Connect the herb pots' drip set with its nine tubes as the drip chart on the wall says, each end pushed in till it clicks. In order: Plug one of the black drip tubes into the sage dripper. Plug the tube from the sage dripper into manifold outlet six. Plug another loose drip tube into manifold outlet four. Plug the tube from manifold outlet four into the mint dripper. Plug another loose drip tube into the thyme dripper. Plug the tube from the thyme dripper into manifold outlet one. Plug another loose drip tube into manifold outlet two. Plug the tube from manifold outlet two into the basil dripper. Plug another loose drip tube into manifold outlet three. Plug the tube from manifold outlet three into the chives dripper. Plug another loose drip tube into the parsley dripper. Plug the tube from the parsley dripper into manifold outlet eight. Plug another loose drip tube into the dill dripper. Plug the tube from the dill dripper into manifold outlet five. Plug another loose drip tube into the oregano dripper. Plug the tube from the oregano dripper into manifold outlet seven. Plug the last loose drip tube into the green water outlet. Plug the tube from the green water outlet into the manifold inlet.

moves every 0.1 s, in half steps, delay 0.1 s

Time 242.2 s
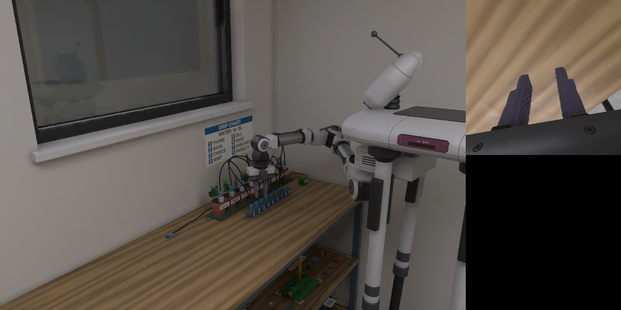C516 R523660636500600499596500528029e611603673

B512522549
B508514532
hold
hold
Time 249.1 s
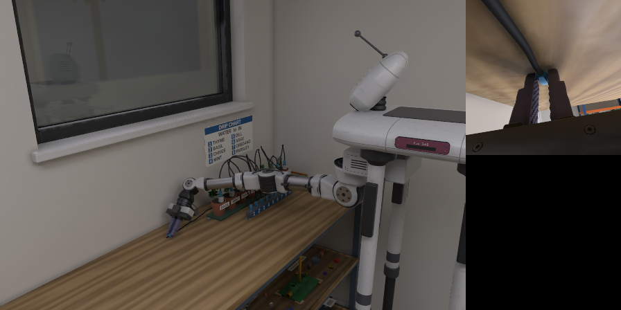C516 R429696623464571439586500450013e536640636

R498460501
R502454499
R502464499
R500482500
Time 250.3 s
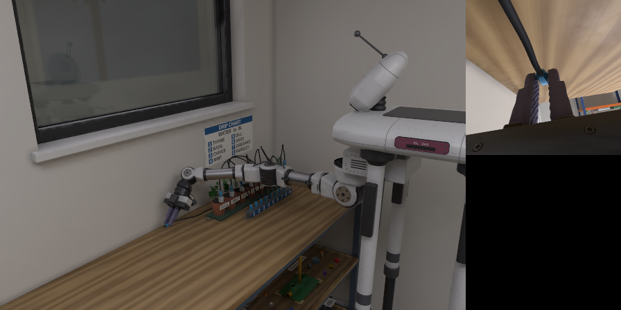C516 R427681619465571439587500450013e537633638

R486394441500496500500e489436483
R487388434500494500500e484438474
R491392426498492501500e485444472
R499398421498488501500
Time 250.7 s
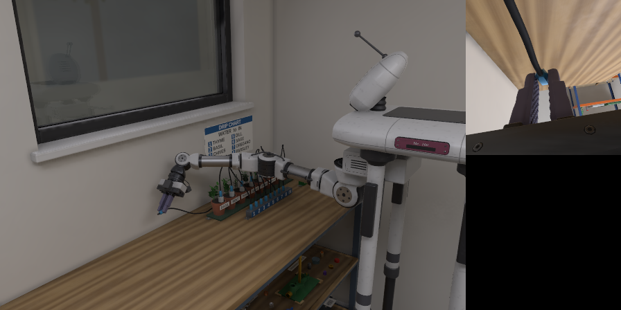C516 R424657605467571437589500454013e534619633

R508402415500486500500e487460473
R514408411500482500500
R521412406500480500500
R528418407500478500500
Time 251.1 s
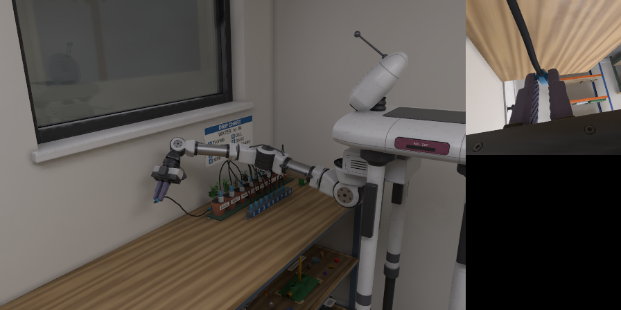C516 R426640590473571434593500462013e532613629

R537424408500478500500
R553442415499478498500e506482498
R568458420499478498500
R586478428500478500500
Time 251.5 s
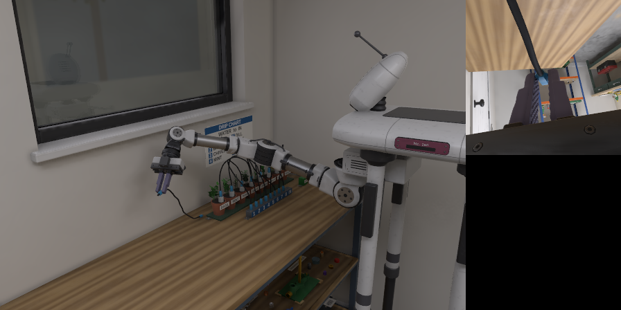C516 R435626572484571431597500477013e531606625

R598490432500478500500
R598498442499480498500e537496546
R586500451497482499500e531494535
R563502464499486498500
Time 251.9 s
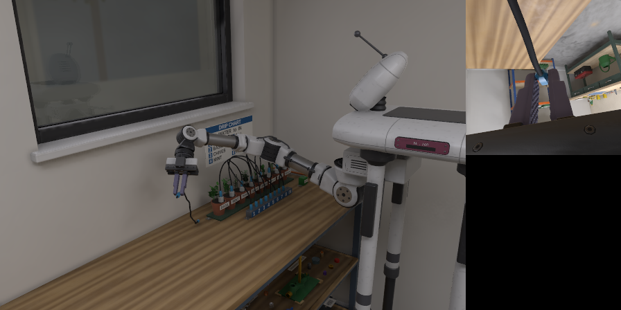C516 R454624559493571430600500491013e537605633

R540502476500490500500
R519500488
hold
hold
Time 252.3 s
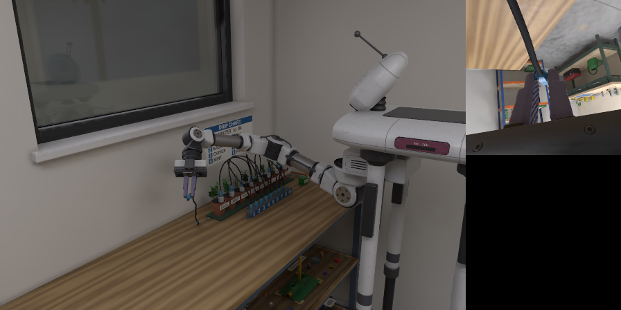C516 R461624554497571429600500497013e540605636

hold
hold
B496498500
B486493500
B471485500
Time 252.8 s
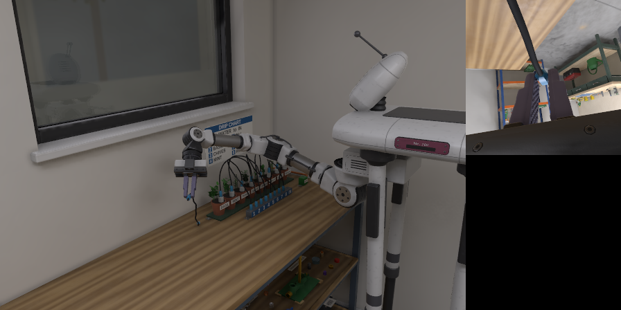C516 R461624554497571429600500497013e541605636

B458478500
B450474499
B450474499
R500502500 B455476500
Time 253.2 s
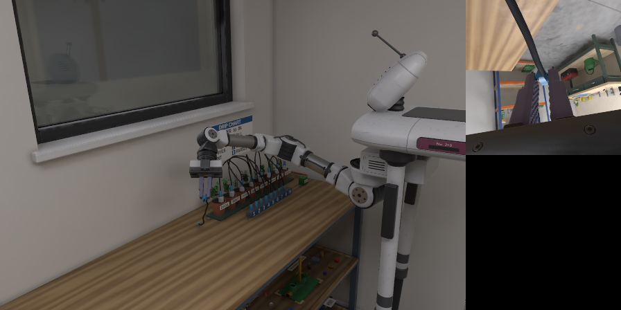C516 R478624551497571429600500497013e557605633

B465482500
B480489500
hold
R494504502499500498500
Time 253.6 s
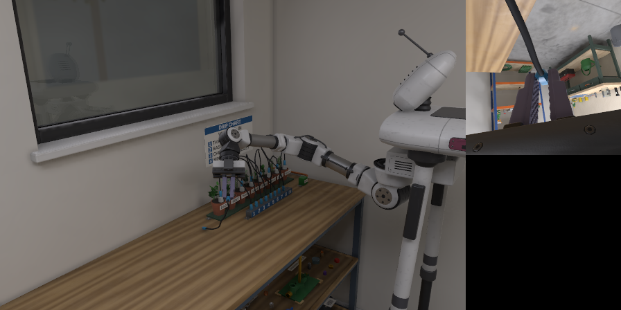C516 R495623548497571429600501496013e574605631

R494504502
hold
hold
hold
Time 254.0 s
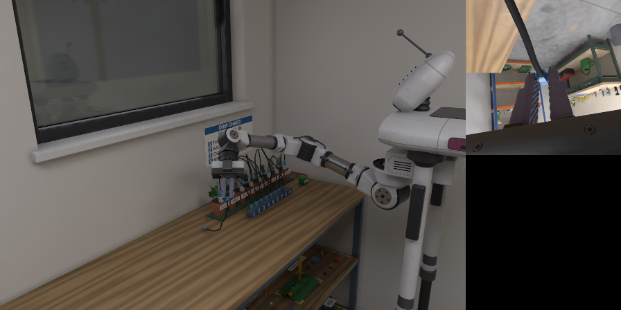C516 R494624549497570429600500496013e573605631

hold
hold
hold
hold
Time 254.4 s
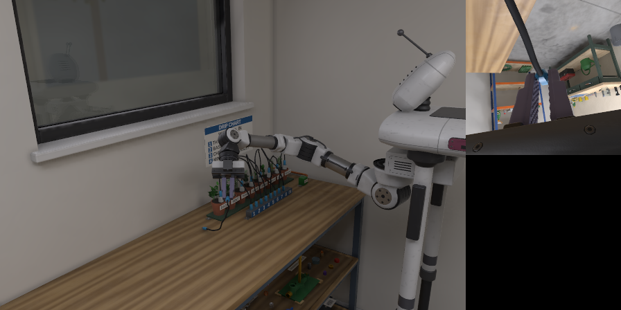C516 R494624549497570429600500496013e573605631

hold
R509502512502498499500
R520506524506496500500
R537512546511494500500
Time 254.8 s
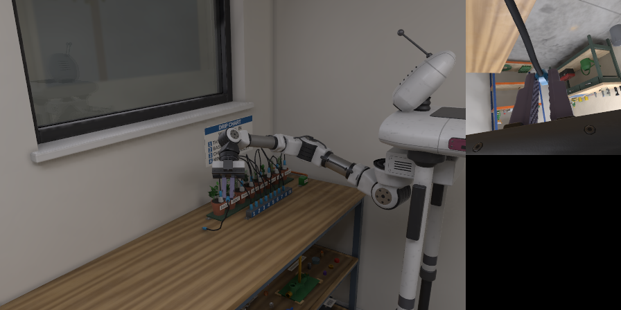C516 R495624549498571429600500497013e574605631

R553518563513492501500e544494541
R567524583517490500500e560490549
R576526595521488498500e569486550
R582528599522486500500e574490551
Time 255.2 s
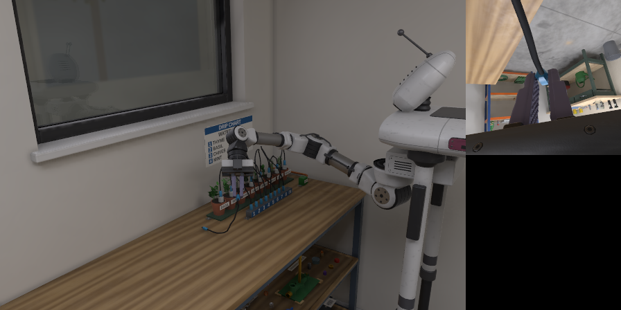C516 R504627561501577436600501502013e582604639

R584528600522486500500e577494549
R583530601522486500500e582496545
R583528601522486500500e582496539
R583528601522486502500e585496535
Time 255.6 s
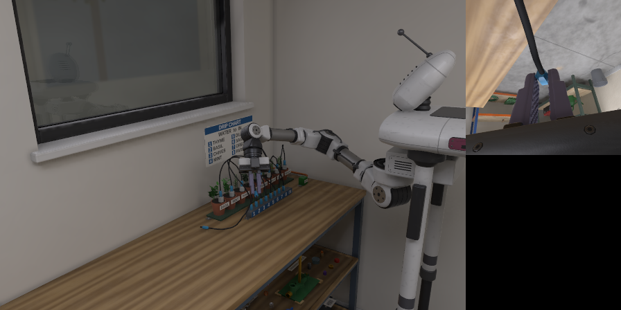C516 R521633581505585448599501511013e598602649

R583528601522488502500e588498532
R583528601523488504500e591502529
R583528601523486504500e593504524
R583528601523486504500e593506519
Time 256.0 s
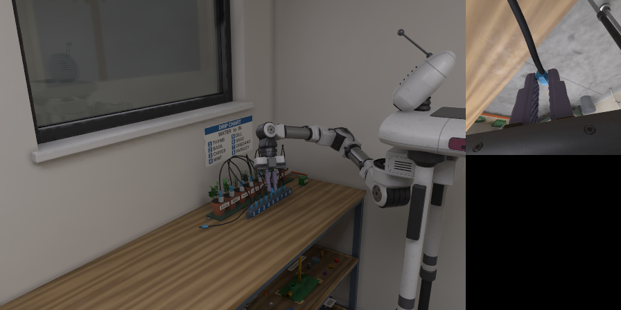C516 R540639604507593464598501521013e621603657

R583528601520486503500e598508515
R584528600521488505500e601512510
R584526600521488505500e603514505
R583526601521488505500e603520500
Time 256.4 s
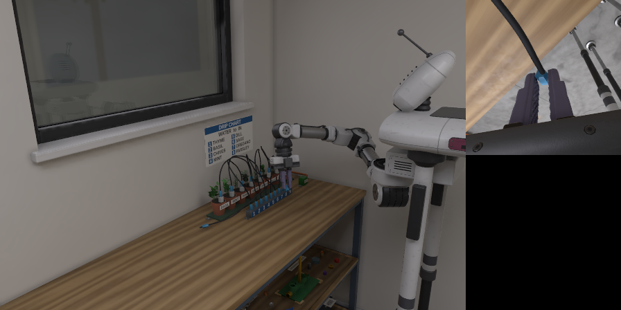C516 R554644622506597476596501529013e636604659

R583526601519486505500e603522494
R583528601520486507500e608498479
R583528601520488507500e611490470
R583526601522488506500e603502468
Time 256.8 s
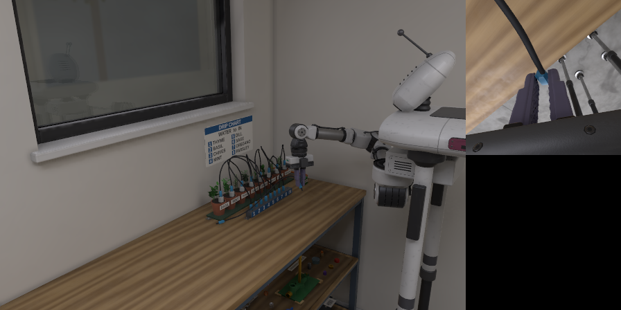C516 R571650642503599490593501538013e658607657

R584528598521488509500e599526468
R582528599521488509500e594534465
R584528600519488510500e592544462
R584526600519486510500e585544458
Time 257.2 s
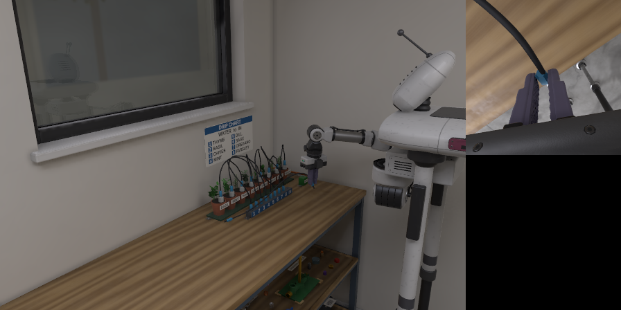C516 R588655662497600504589501545013e678611651

R583526601519486510500e578546457
R582526599519488510500e570546455
R583526601520488512500
R584528600520488512500
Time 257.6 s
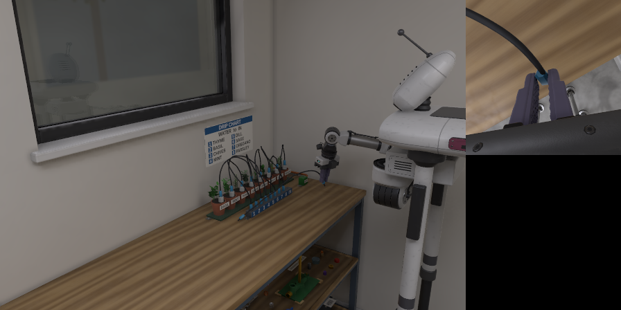C516 R605661683489598516584501554013e694620642

R584528600518488512500
R584526598518488512500
R582526599518488512500
R574526600518488512500e515548479
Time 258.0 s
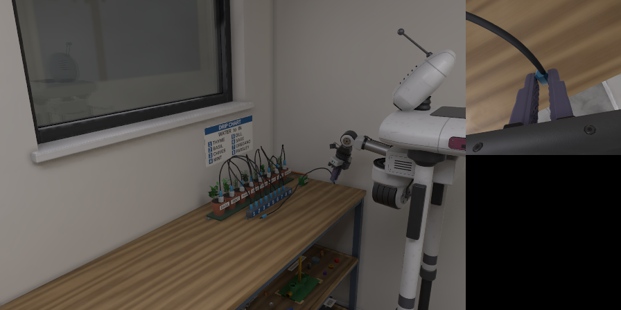C516 R621666703478594526579501561013e704632634

R558524600518486514500e502542493
R529518600518486514500e487534510
R494512599517488515500e467528530
R455508599517488515500e447520551
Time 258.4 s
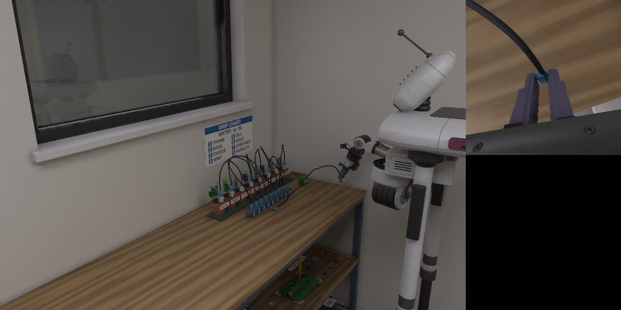C516 R633672725465587535572501569013e703642634

R427504599517488515500e433520559
R412500599515488516500e423514560
R406500595515488516500e415510561
R408502588512490515500e411502558
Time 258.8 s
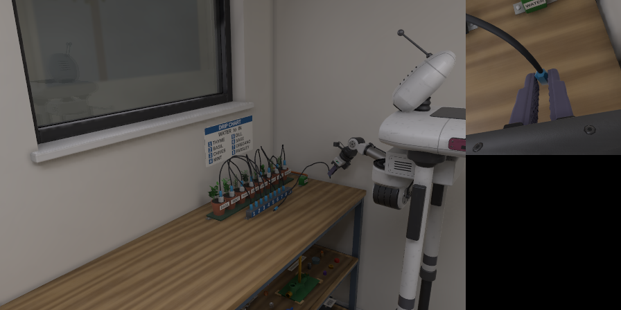C516 R623673743455580540567501574013e692645643

R413504579511492513500
R420506570
R425508560504498505500
R435508547
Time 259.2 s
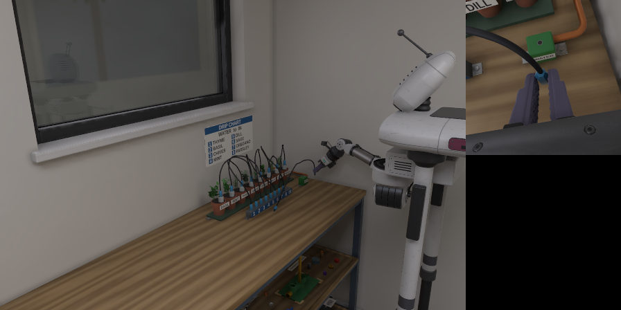C516 R607675759447573542562501578013e675646653

R446508536
R458504525501500502500
R472502517
R486500508
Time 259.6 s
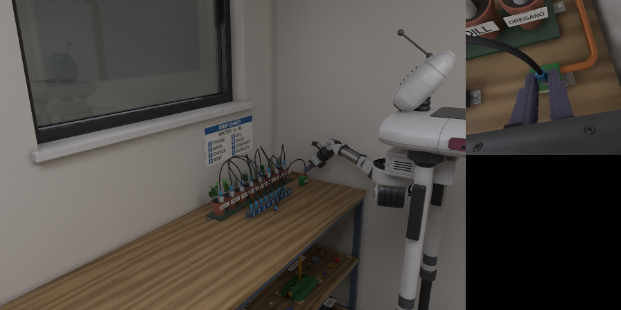C516 R596677767446573542562501579013e660644659

hold
hold
R500500500
hold
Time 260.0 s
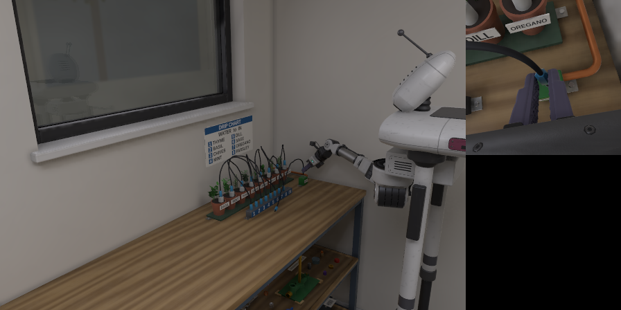C516 R594677768445572542562501579013e658643659

hold
R500506500
R500516500503500501500
R500522500
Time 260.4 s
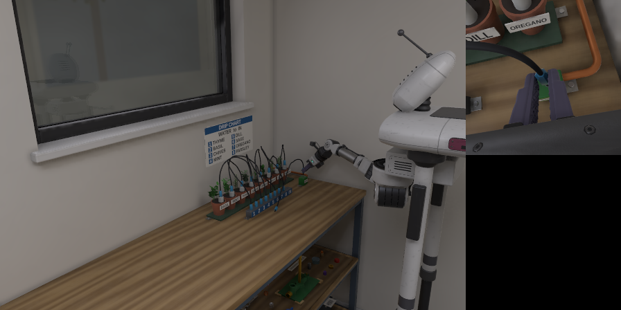C516 R594678768445572542562501579013e658644659

R500524500
R500522500
R500522500
R500524500
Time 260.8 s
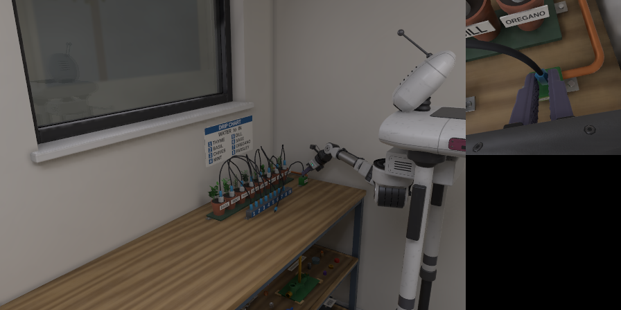C516 R594682768445571544562500579013e658647659

R500532500
R500536500
R500538500
R500544500
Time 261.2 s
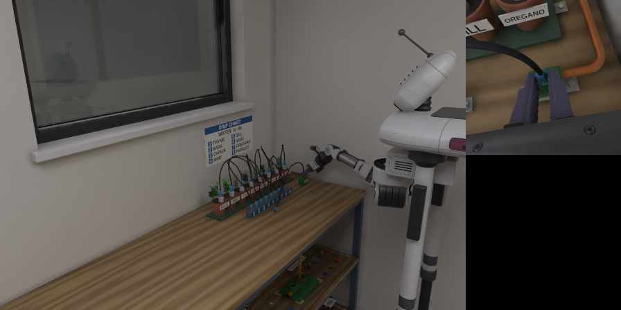C516 R594683768444570545562500579013e658648658

R500548500
R500550500
R500554500
R500556500
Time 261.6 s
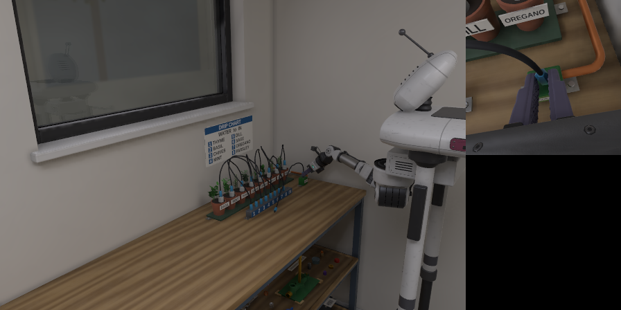C516 R594683768443568545562499579013e659650658

hold
R500550500
R500552500
R500554500
R500556500
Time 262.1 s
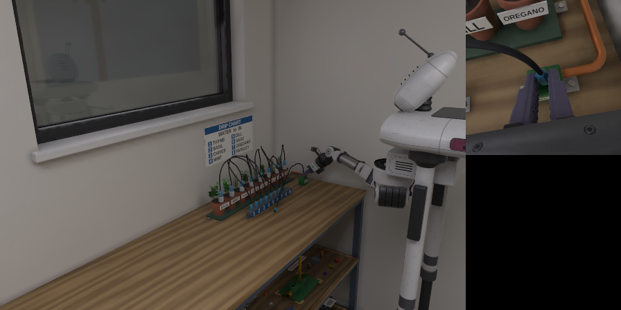C516 R594684768443568545562500579013e659650658

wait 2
R500540500
R500526500
R500514500
R500506500
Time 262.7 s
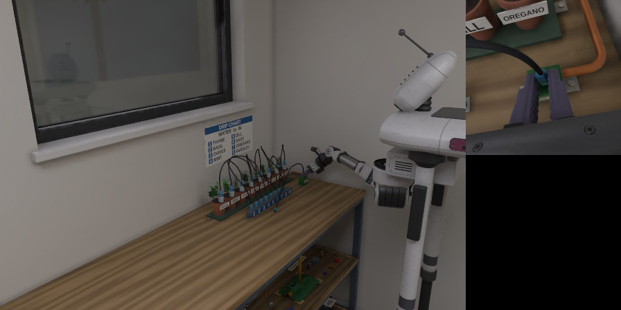C516 R594684768443569545562500579013e659650658

R500504500
hold
hold
R502498499
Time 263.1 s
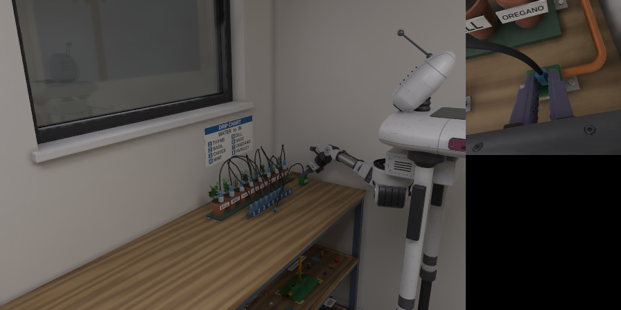C516 R594684768445571543562500579013e657648658

R502494499
hold
hold
R500498500
hold
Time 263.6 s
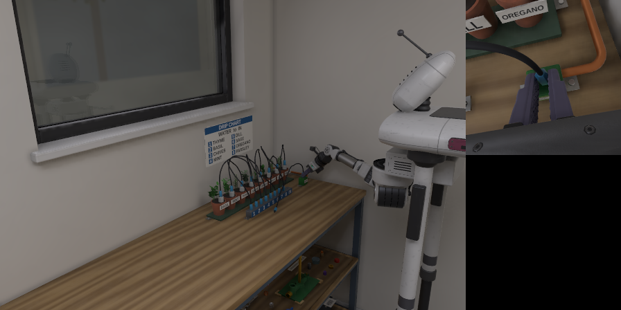C516 R594684768445572543562500579013e657648658

hold
hold
R500498500500500500513
hold
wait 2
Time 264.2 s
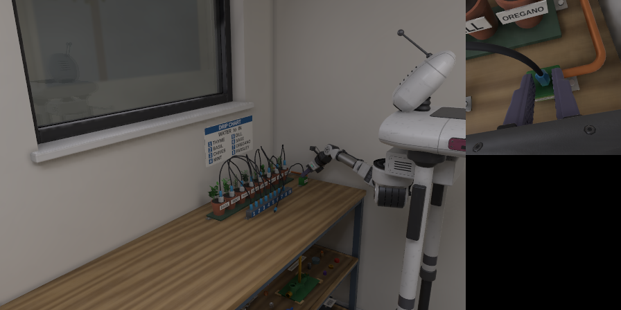C516 R594684769445571543562500579026e657648659

R505500496
R513490489
R525476477499502498504
R536464460496506495500
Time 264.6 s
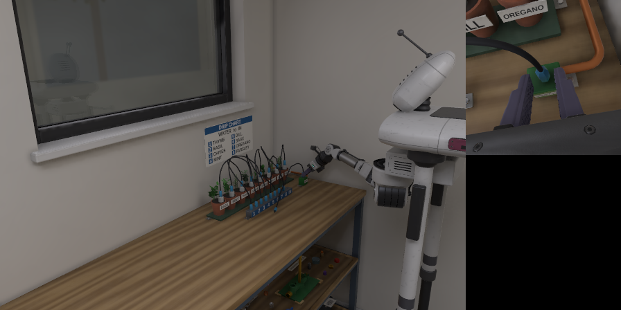C516 R596682766445572543562500578030e661648657

R542456443490512491500
R542452426485520484500e577470476
R533454414479530478500e564452481
R513462407472538477500e536444492
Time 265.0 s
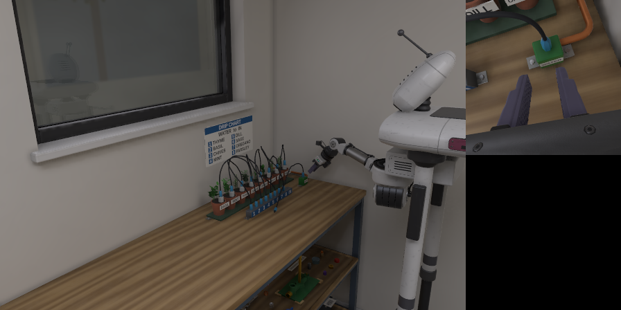C516 R604673755456579543570500571030e673646654

R489472406467542476500e501438508
R463484407463542476500
R445492408461544477500
R432498409459544482500
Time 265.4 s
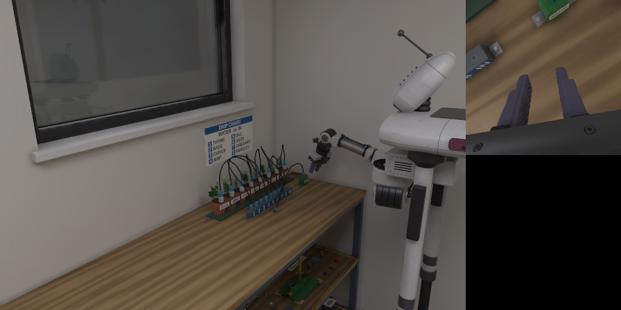C516 R599668734484594531589500545030e673633656

R427500408457544484500
R427500408457544489500
R426500409458544491500
R428502410457544495500
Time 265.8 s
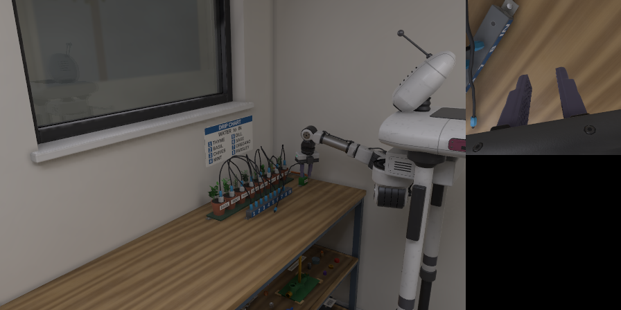C516 R587668718498600508598501519030e660630660

R428502410456544498500
R429502412456544502500
R428504414457544504500
R427510423458544508500
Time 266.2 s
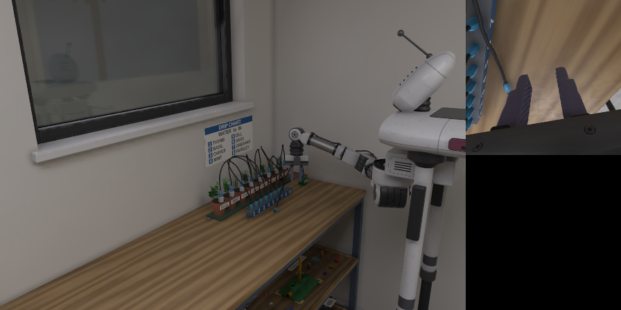C516 R572668700497598479599501488030e647634662

R424522437458544512500e494464502
R425538456459544516500e508448503
R436548474463544516500e504496500
R443560481466538518500e499562496
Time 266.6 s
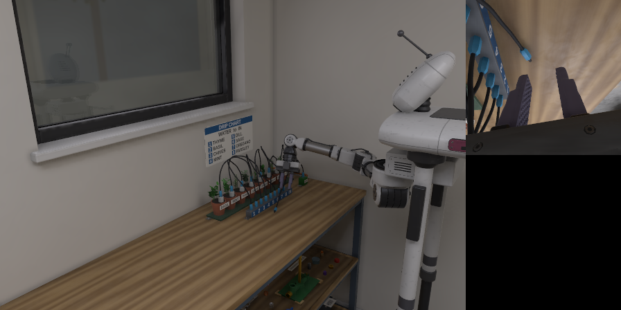C516 R558673688480587456591500458030e643631662

R457558489474532517500e504572494
R477550492482522514500e512566491
R489530494490514508500
R497514497495506504500
